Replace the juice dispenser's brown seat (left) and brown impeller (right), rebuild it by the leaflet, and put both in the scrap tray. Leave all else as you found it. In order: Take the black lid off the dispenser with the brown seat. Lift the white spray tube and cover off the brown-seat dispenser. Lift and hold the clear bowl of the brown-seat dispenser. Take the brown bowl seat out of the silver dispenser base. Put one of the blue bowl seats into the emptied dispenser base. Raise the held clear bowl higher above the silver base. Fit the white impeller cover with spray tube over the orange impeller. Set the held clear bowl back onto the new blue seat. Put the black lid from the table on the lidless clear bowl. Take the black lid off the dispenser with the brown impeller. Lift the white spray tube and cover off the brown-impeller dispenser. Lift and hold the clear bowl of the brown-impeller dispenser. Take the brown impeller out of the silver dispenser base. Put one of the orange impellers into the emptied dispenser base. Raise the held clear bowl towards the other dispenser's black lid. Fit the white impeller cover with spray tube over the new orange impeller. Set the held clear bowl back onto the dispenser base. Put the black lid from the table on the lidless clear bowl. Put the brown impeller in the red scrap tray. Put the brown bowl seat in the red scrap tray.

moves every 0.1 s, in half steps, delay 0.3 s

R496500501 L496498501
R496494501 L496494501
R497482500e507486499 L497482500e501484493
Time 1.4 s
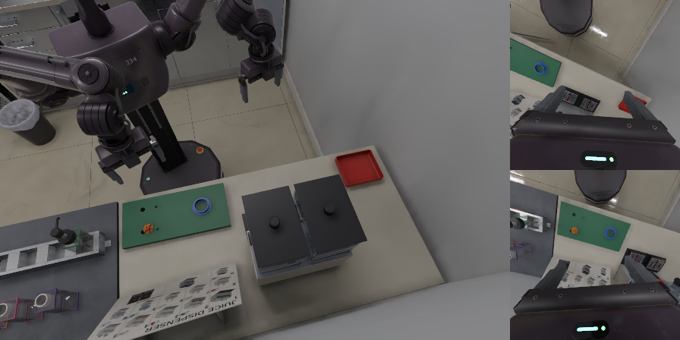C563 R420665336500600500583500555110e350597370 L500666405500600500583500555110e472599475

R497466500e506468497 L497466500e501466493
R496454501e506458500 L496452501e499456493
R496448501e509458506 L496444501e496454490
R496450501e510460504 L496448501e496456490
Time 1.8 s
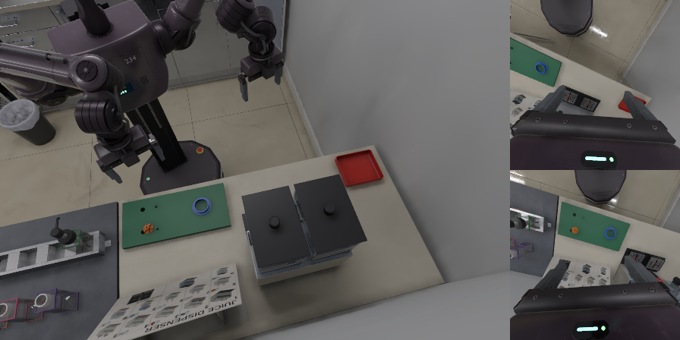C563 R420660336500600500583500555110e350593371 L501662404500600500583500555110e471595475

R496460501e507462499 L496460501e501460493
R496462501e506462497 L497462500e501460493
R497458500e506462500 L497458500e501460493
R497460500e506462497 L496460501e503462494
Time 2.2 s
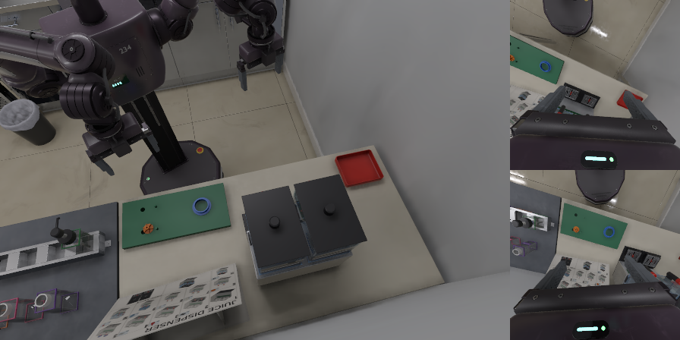C563 R420649336500600500583500555110e350584371 L500650405500600500583500555110e471586475

R497472503e501466490 L496470501e508466497
R496488504e501482490 Le507480496
Re504498496
R496500499
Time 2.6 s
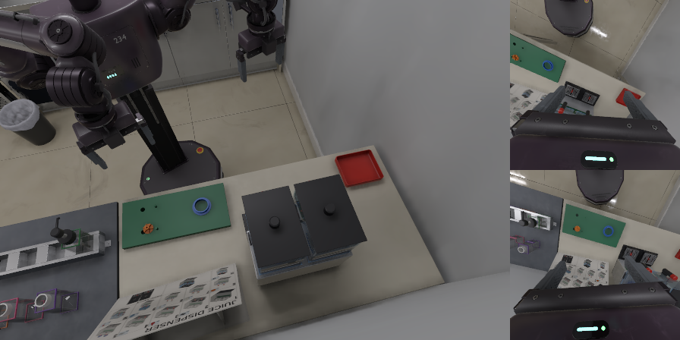C563 R420642336500600500583500555110e350575371 L500643405500600500583500555110e471577475

hold
hold
R487504490497486497500 L490498504490514496500e497502528
R480512477496472493500 L483500509479530493500e502510564
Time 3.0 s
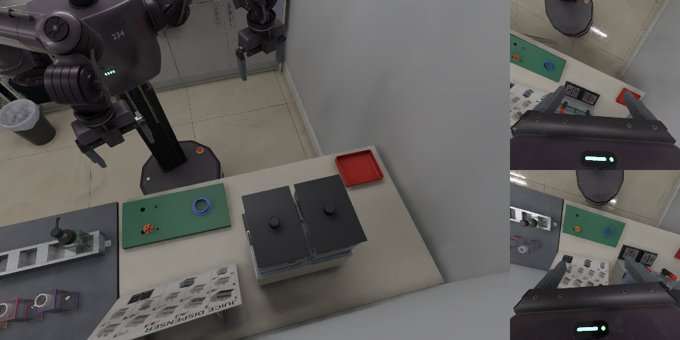C563 R420642336500600500583500555110e350574370 L500644404500600500583500555110e472576475

R476514473494466492500 L479502510476536493500
R476516473493462493500 L479502507475540492500
R479520470491460494500 L483506503474542489500
R479520468491458494500e472514478 L484508501474542486500
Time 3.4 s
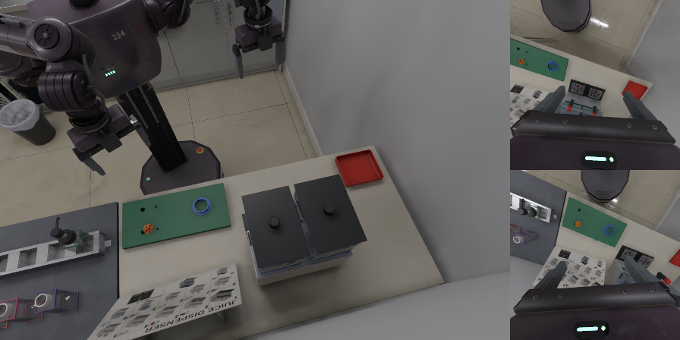C563 R417644332504600498572499569110e344575367 L498644406502599487592503539110e472579488

R479520468490456496500e470518473 L486508500474544483500
R477520469490454496500e469520472 L487506499476546482500
R477518472487452496500e467520476 L487506499476548479500
R479516470486450494500e467522476 L489508497476548476500
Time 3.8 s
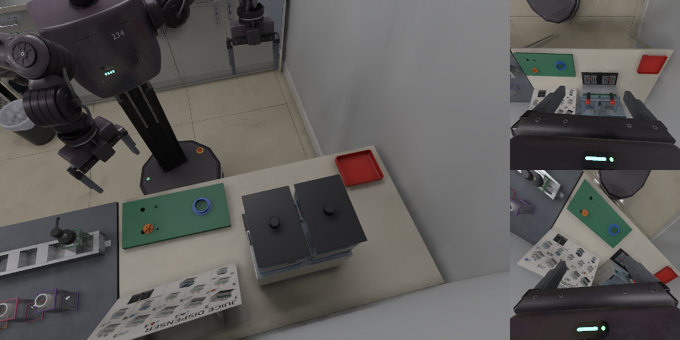C563 R413649325509599493546502589110e336577363 L495646406505594466600497506110e477591504

R480516472486448497500e467524473 L493510496477546472500
R480516472484448499500e470524476 L494510492479546468500
R481516473483448497500e469526480 L497510486480546466500e511566520
R483516475482446499500e469528480 L499510484481544465500e494536523
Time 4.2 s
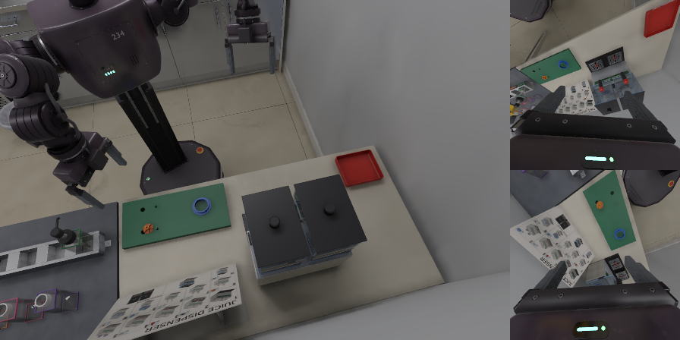C563 R408653317516598487503512599110e327582357 L493648405506584445591473468110e482609514

R483514477480446500500e470532476 L497510483484542462500e486518523
R483512477480446500500e472528483 L497510477486542460500e489506517
R484512479479446502500e473528485 L498512473487540459500
R487512479477446503500e473524487 L500512469487538456500
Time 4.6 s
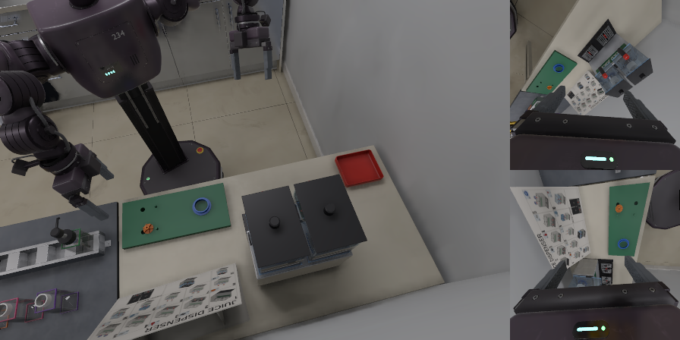C563 R406657312523596483468524592110e319588353 L494651401507575434568448448110e482620519

R489512480476446504500e473524490 L498510462491536455500
R489510480475446503460e473528490 L497510458493534453460
R490510482475448503460e474530489 L497510452496534453460
R489508483475450506460e479528490 L494508449497530455460
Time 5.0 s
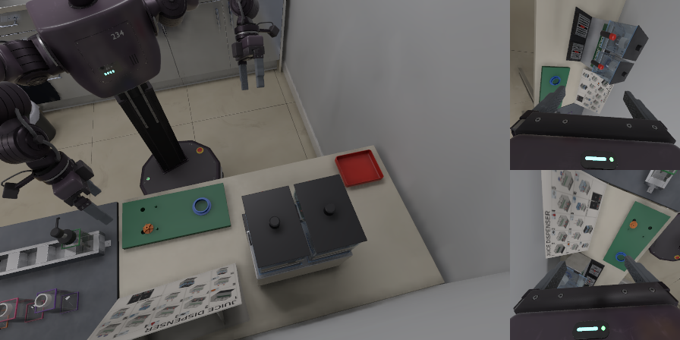C563 R403659307529593477433537565110e313594350 L494653393509566425529427438110e482620519

R491508486477458506500 L494508455500524460500e563624416
R493506490480464506460 L494506460501520467460e548612409
R493502490482466504468e487516496 L490504459501518467472
R491504489477464506500e484526493 L486504449504518462500
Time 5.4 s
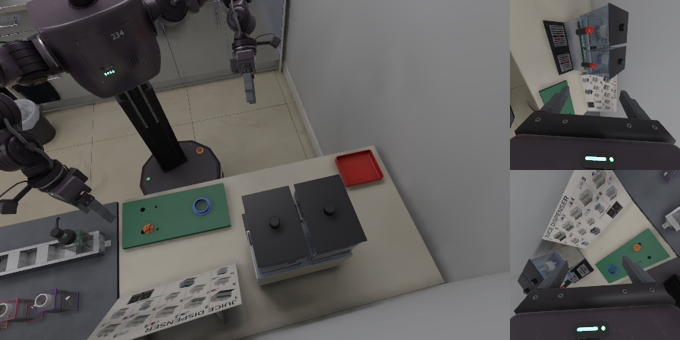C563 R401662303535589472414543528087e307600349 L493656382512561422489422438080e493637506

R489508486473458507500 L480504435505522458500e524538397
R487508482473456510500 L476504422510522456500e522504398
R490506482473458510500e484518499 L474504421511520455500e515482400
R491508483473458510500e483528494 L471504421511520458500e507470400
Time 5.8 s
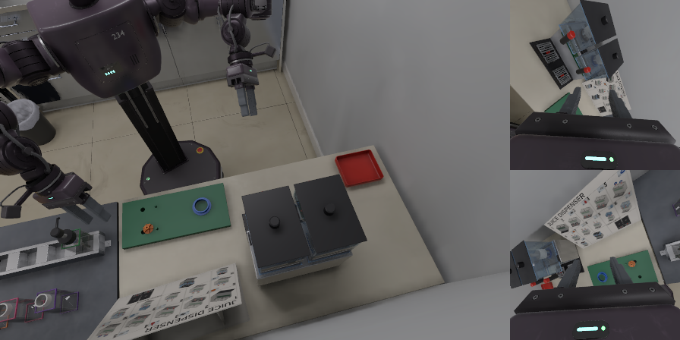C563 R400663300539586468408540494055e302604348 L491657370516559421458432440052e499650486

R490508484473460510500 L470502420514518460500e504458400
R489506486473464510500 L467500420515516462500e495446397
R491504486473466510500e487518499 L464500420515514465500e485436398
R491506486475468509500e487528496 L464500420515512467500e474430401
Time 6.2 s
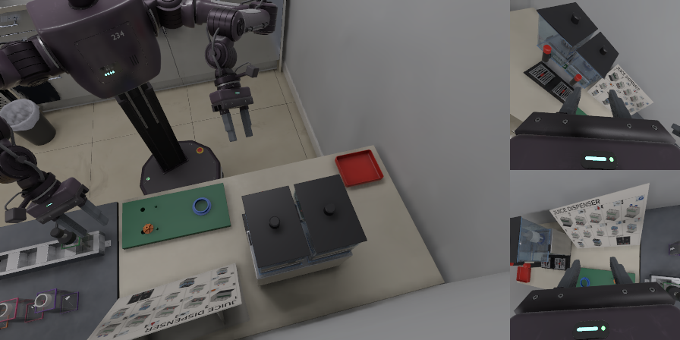C563 R398666295544582463415525454055e298608348 L484659349525560424427461444052e501644464

R490506484476470510500 L463500421517512469500e463432404
R491504486479472510500 L463498424517510472500e451440404
R491504489480476509500 L466498432514508474500e446456410
R494502494487484504500 L479498459510504484500
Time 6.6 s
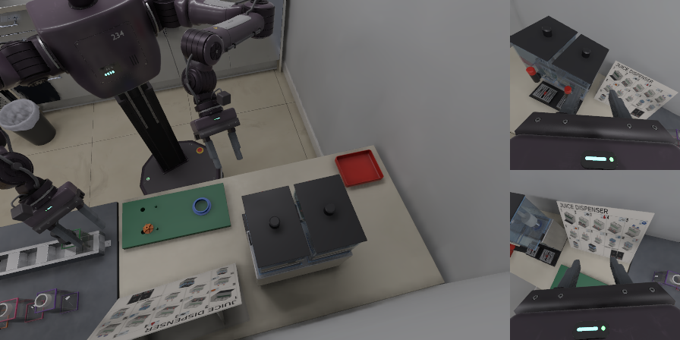C563 R396667291547579460426510433055e294613349 L477659332533562429416486448052e496629441

L493498490
R503496506499500501500
hold
hold
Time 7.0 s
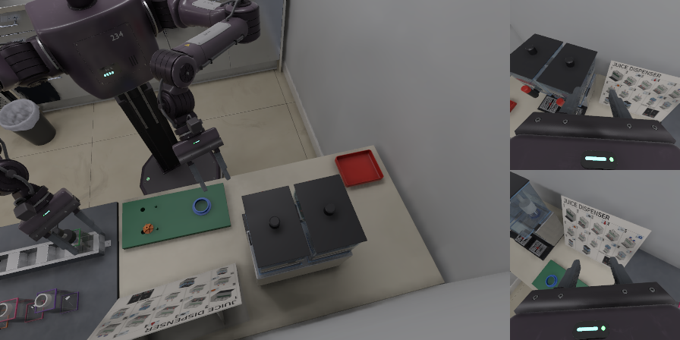C563 R395668289549577458435501424055e293614349 L472659322539563433413501451052e488622429

hold
R496500501
R496498504 L497498503
hold
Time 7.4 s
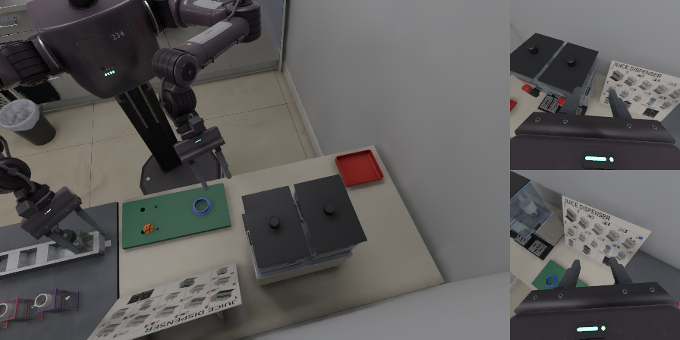C563 R395668289548577458435500424055e293614349 L472659322538563433413500451052e488622429

L500498506
hold
hold
B501502500
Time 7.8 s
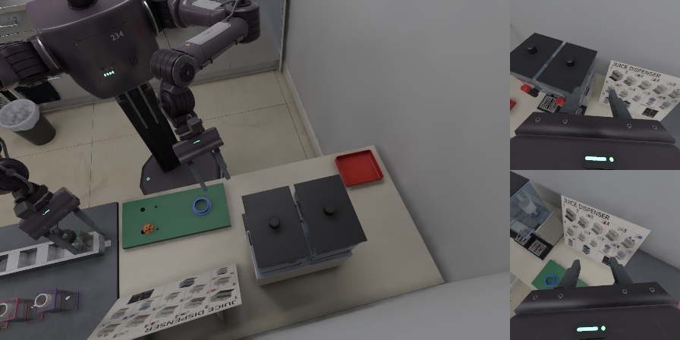C563 R395668289549577458434500424055e293614349 L472659322538563433413500451052e488622429

B503508498
B506516495
B510526492
B514535490
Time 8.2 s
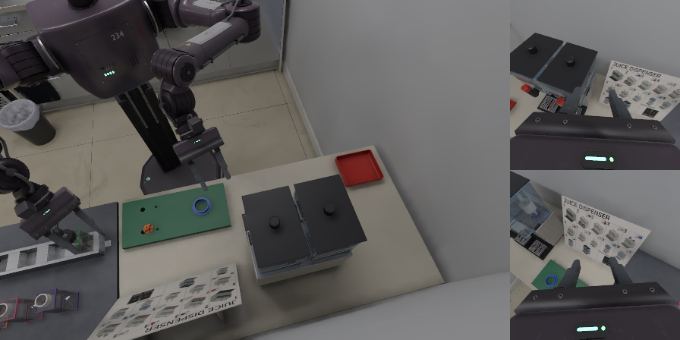C563 R395668289549577458434500425055e294614350 L472659322538563432413501451052e489622429

B517542488
B519548486
B521553484
B523557482
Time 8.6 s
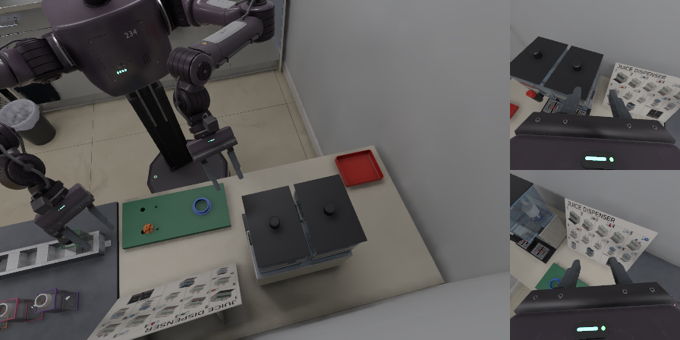C563 R406668292547577456432500427055e307614355 L485659323536563431411500454052e504623429

B524560482
B524561482
B524561482
B524560482
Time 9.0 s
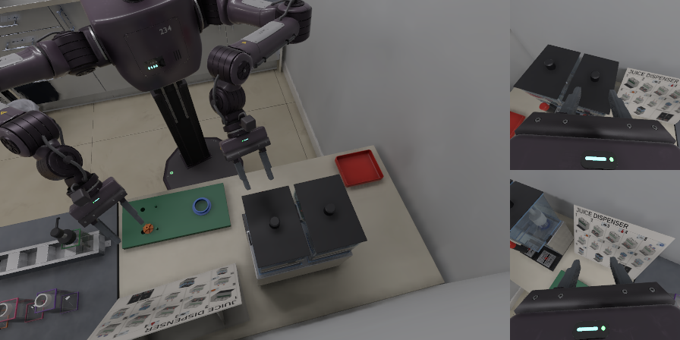C563 R424668296545577454428500430055e328614364 L504659322532563429409500459052e529622427

B523557483
B521552484
B518547486
B516541488
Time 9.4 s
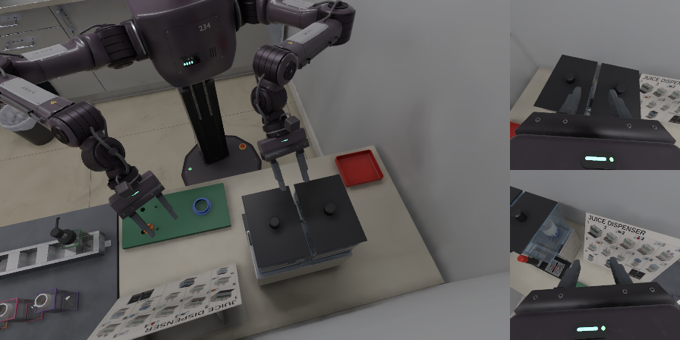C563 R444668299542577452424500435055e351614372 L525659320528563428407500464052e556622424

B513533490
B510525492
B506516495
B503507498
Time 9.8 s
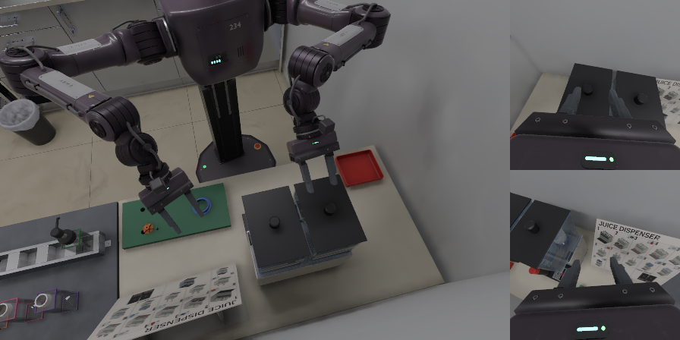C563 R458668300540577450422500438055e367614377 L540659319525563427405500467052e574622421

hold
hold
hold
hold
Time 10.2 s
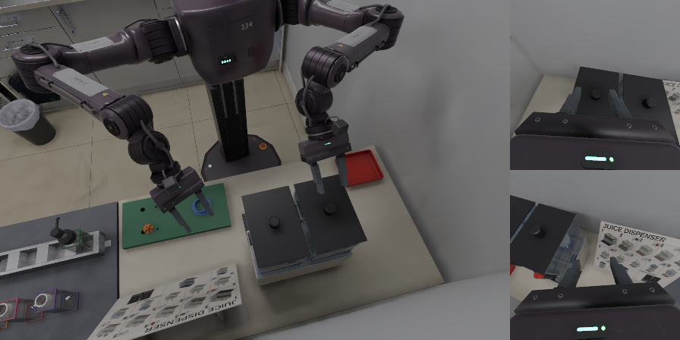C563 R461668300539577450421500438055e371614378 L543659318525563426405500468052e579622420

hold
hold
hold
hold
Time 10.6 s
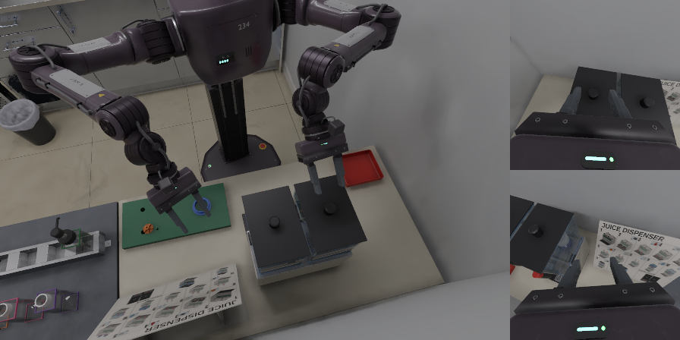C563 R460668300540577450421500438055e371614378 L542659318525563427405500468052e578622420

L499498504 E499500
E486505
E460514
E432523
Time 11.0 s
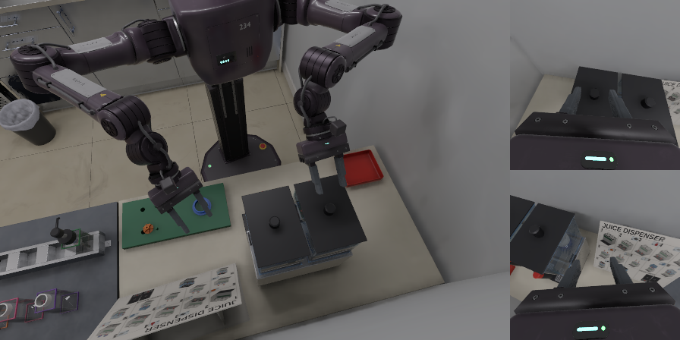C563 R460668300540577450421500438055e371614378 L542659318525563427405500468052e578622420

E419527
E429524
E456515
hold
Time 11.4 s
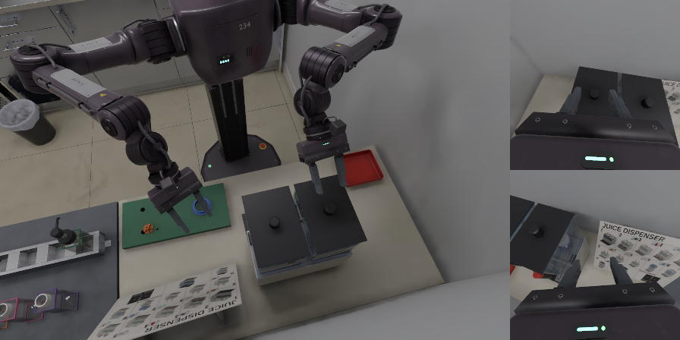C563 R460668300540577450421500438055e371614378 L543659318525563427405500468052e579622420

hold
hold
hold
hold
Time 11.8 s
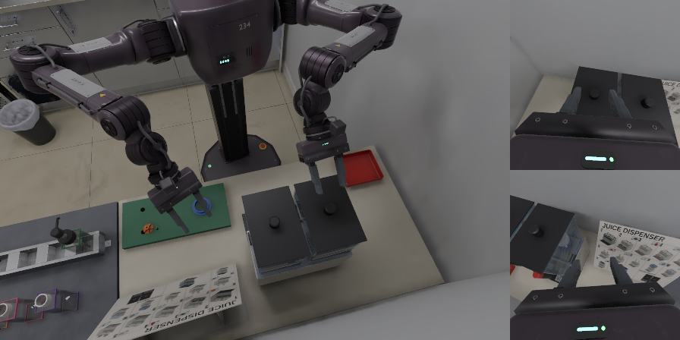C563 R460668300540577450421500438055e371614378 L542659318525563427405500468052e579622420

hold
L503526496
L504554489
L507564485
L508558481498500502462
L508546481
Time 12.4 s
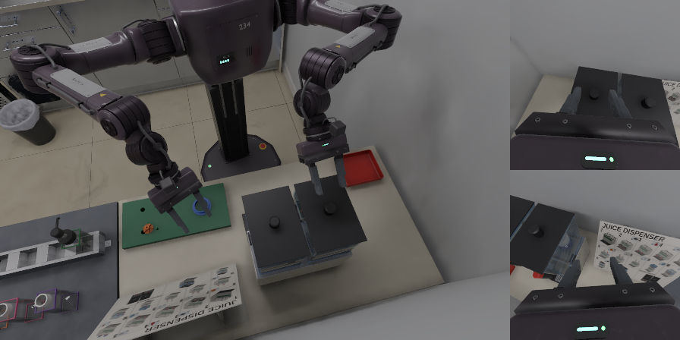C563 R460668300540577450421500438055e371614378 L543663317525563427405500468052e579625419

L507532483
L506518491
hold
hold
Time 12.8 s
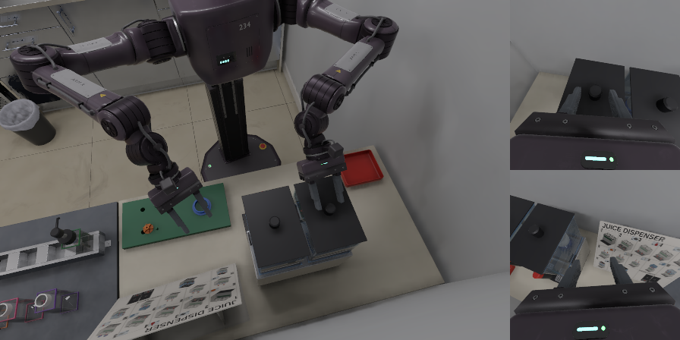C563 R460668300540577450421500438055e371614378 L544675312525563426405500468051e579631418

hold
hold
hold
L501496504
L503496505
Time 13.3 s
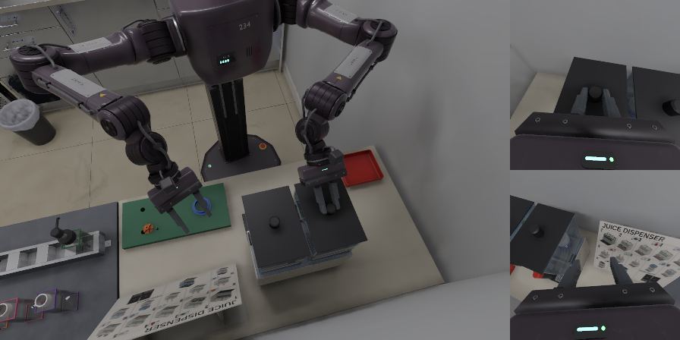C563 R460668300540577450421500438055e371614378 L545677311524563426405500468026e579631418

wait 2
L501478504
L505462505
L519458508
L536466511
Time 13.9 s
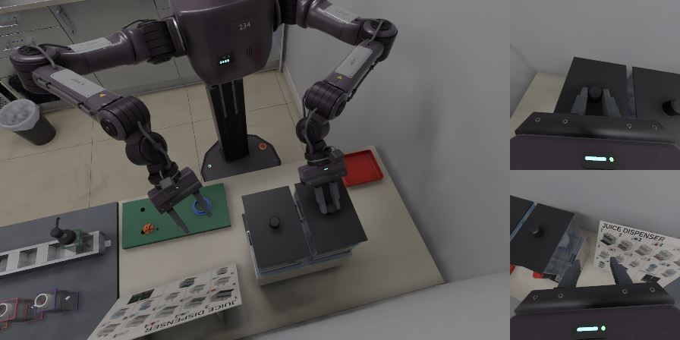C563 R460668300540577450421500438055e371614378 L545676311524563426405499468026e579631419

L564476515
L589484516
L601492516
L602500519
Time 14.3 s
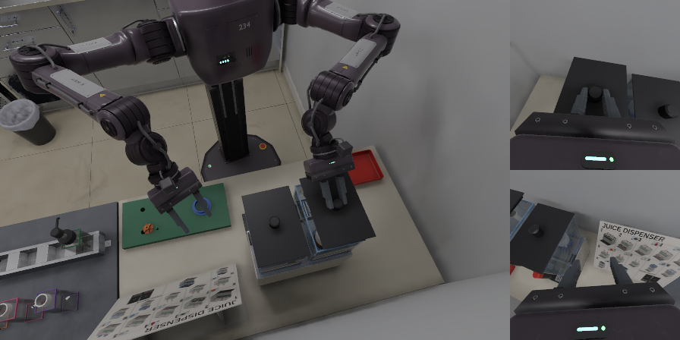C563 R460668300540577450421500438055e371614378 L553668312525563426405500468026e583628423

L596512517
L585526515e523508535
L565548511500500498500e515514526
R504498503 L548566506
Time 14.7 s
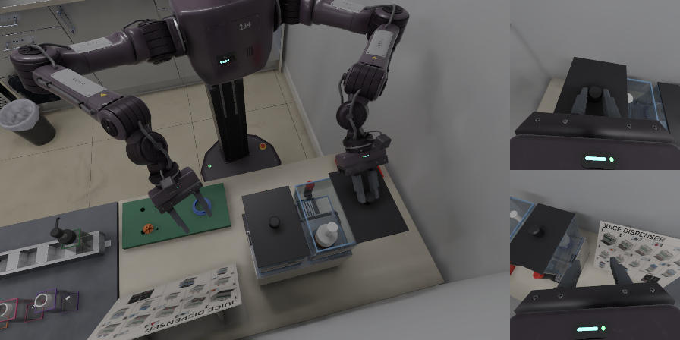C563 R461668300540577450421500438055e371614378 L573668315524563426405499468026e591630435

R528498504 L530586502
R556498503500498500500 L519596498
R581496504500492502500 L511604496
R596494507500488502500e573464460 L507604495
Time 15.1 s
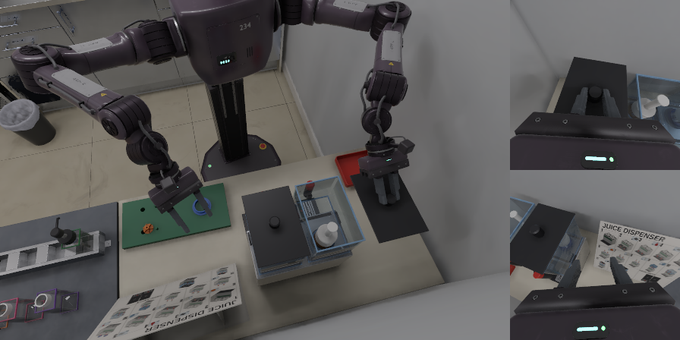C563 R463668300540577450421500438055e373613377 L587683316525563426405500468026e594635440

R604494511502486500500e581466461 L503602496
R604494513502484500500e582474466 L500600498
R600496512500482502500 L500600498
R600494512500482500500 L501600496
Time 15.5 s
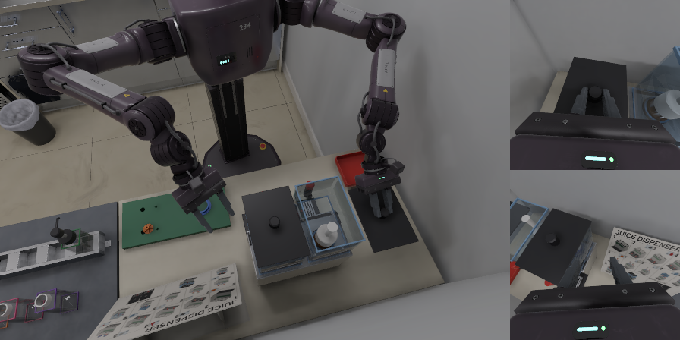C563 R481667301542577453426499433055e388606369 L589704315525563427405500468026e593644438

R600496512502484500500 L500602498
R600498512502484500500 L498602498
R602498510500482500500 L498600498
R600502510500484502500e597500493 L500598500
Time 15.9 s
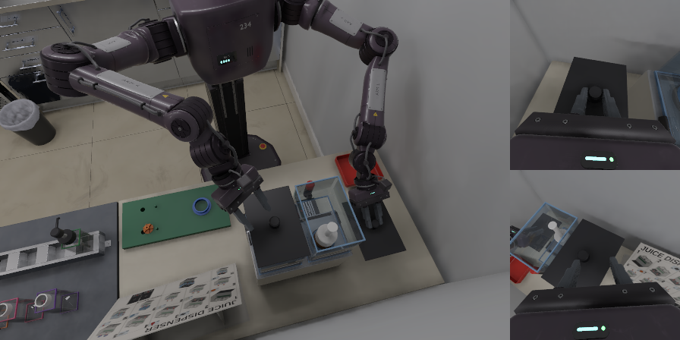C563 R504667303547579460435500424055e406603363 L590728313525563427405500468026e588654434

R598506509500486502500 L500584500
R592510508500488500500 L498566502
R573516504 L495546503
R549520500500498500500 L495530503
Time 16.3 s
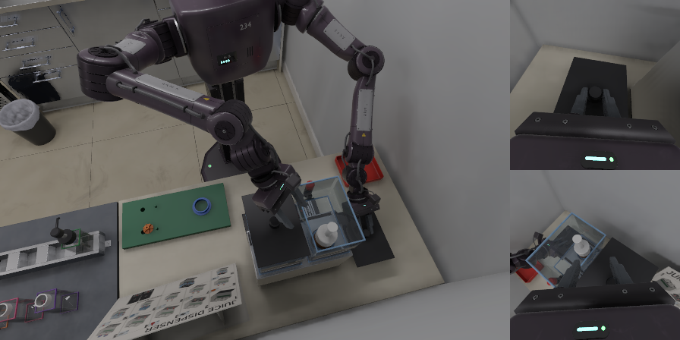C563 R527668304550580466445499416055e426603361 L590750313525563426405500468026e580666428

R520512500 L495512503
R502502502
hold
hold
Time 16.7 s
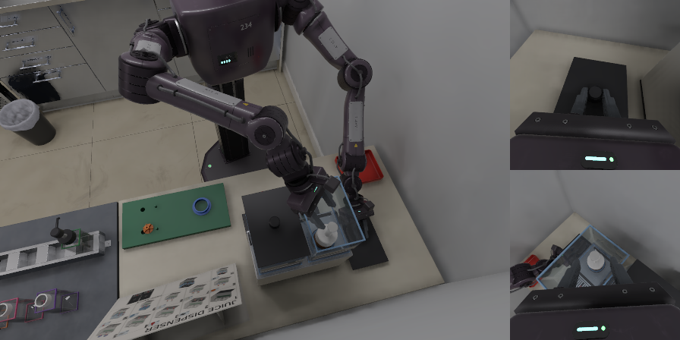C563 R542672304551580469449500414055e439607362 L591761312525563426405500468026e575671426

L498496502
hold
L496496499
hold
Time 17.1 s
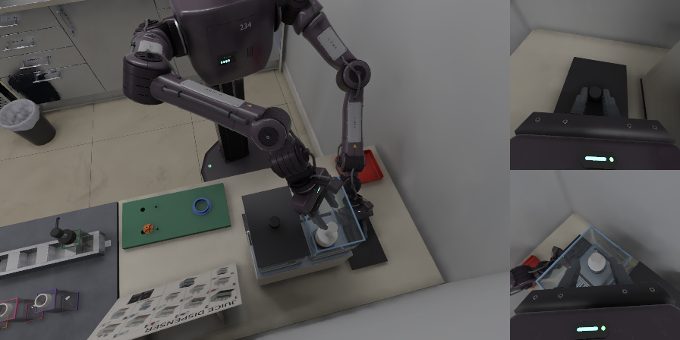C563 R542672305551580469449500414055e439607362 L590760313525563426405500468026e575671426

L496496501
hold
hold
hold
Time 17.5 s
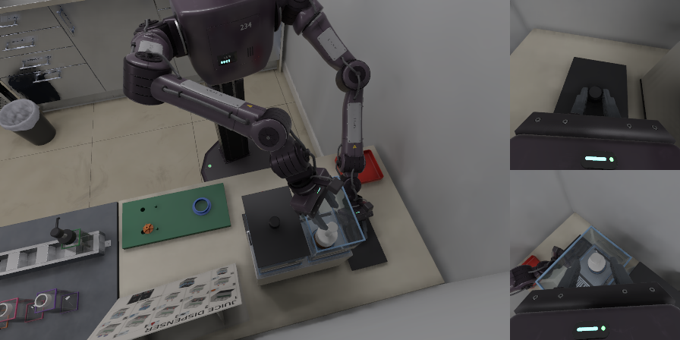C563 R542672304551580469449500414055e439607362 L590760312525563426405500468026e575671426

R505518497
R512540490
R514546491
R514542493500500498460 L498498502500500500517
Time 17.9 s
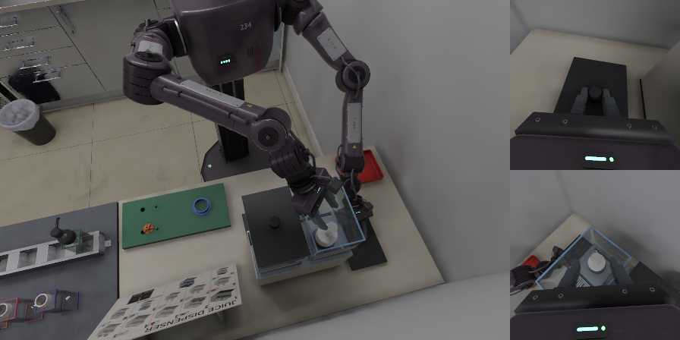C563 R543673304551580469449500414055e440608361 L590760312525563426405500468026e575671426

R511536494500500498460 L497496504
R507530495498500500460
R502516498
R500502502500500498460
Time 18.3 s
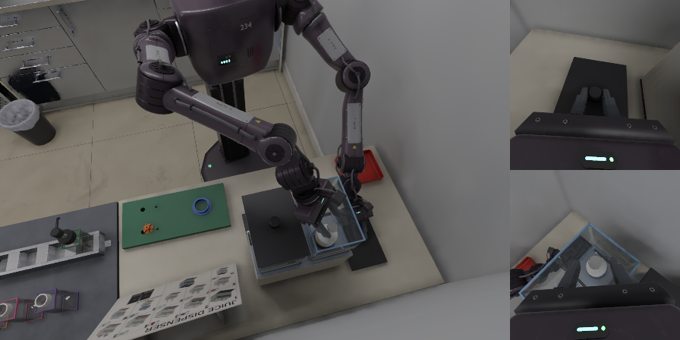C563 R547683302552580470449500414055e444614360 L590761312525563426405500468026e575671426

hold
hold
hold
hold
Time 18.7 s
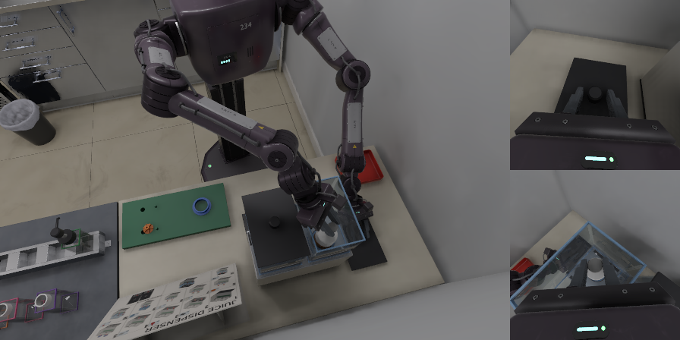C563 R547686301552579469449500414027e445616360 L590760312525563426405500468043e575671426

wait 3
R495498503
L497496504
R495498503
hold
hold
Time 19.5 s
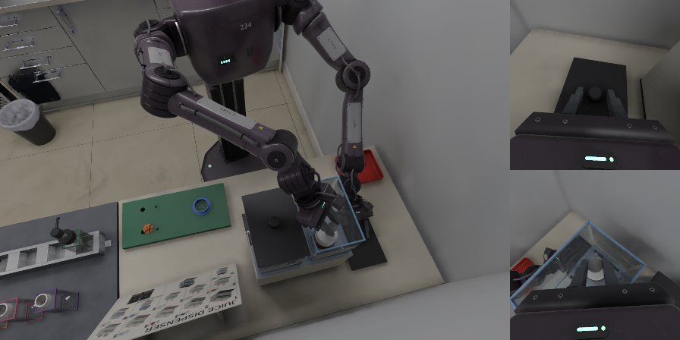C563 R547686301552579469449500414027e445616360 L590760312525563426405500468043e575671426

R495476503
R495452503
R497430504
R497416504
R497408504
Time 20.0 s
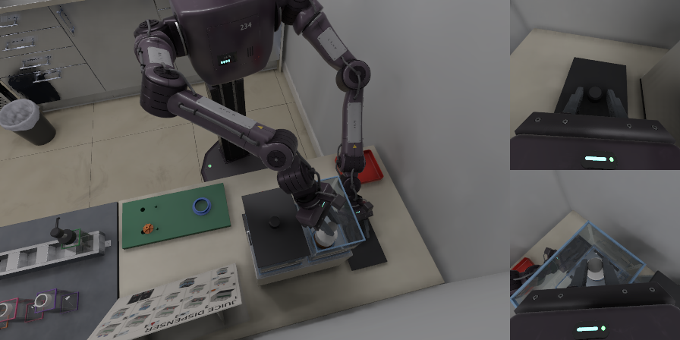C563 R547682301552579469449501414027e445613361 L590761312525563426405500468043e575671426

R497412504
R496422507
R497432516
R500450543
